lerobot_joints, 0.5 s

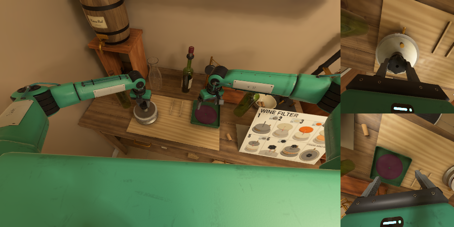R joints 78 39 -101 99 -103 74 42, 570 -183 194, 0 0 -100, -36 93 0, 100. L joints 64 37 -88 90 69 -77 51, 592 194 134, 0 0 -100, -7 -100 0, 47. Torso joints 904. Base. Head 3 58. Camera 126 3 800, 52 3 -85, 5 -100 0
{"right_j1.pos": 77.8, "right_j2.pos": 39.1, "right_j3.pos": -100.5, "right_j4.pos": 99.0, "right_j5.pos": -102.9, "right_j6.pos": 73.8, "right_j7.pos": 41.5, "right_grip.pos": 91, "left_j1.pos": 63.5, "left_j2.pos": 37.4, "left_j3.pos": -87.6, "left_j4.pos": 90.1, "left_j5.pos": 68.6, "left_j6.pos": -76.6, "left_j7.pos": 50.9, "left_grip.pos": 43, "t1.pos": 904.2, "forward.pos": 0.0, "left.pos": 0.0, "turn_left.pos": 0.0, "pan.pos": 3.1, "tilt.pos": 58.1}

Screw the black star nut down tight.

{"right_j1.pos": 77.9, "right_j2.pos": 39.1, "right_j3.pos": -100.5, "right_j4.pos": 99.1, "right_j5.pos": -102.9, "right_j6.pos": 73.8, "right_j7.pos": 41.5, "right_grip.pos": 91, "left_j1.pos": 68.2, "left_j2.pos": 37.3, "left_j3.pos": -94.4, "left_j4.pos": 90.2, "left_j5.pos": 71.7, "left_j6.pos": -72.9, "left_j7.pos": -12.6, "left_grip.pos": 34, "t1.pos": 903.7, "forward.pos": 0.0, "left.pos": 0.0, "turn_left.pos": 0.0, "pan.pos": 3.1, "tilt.pos": 58.1}
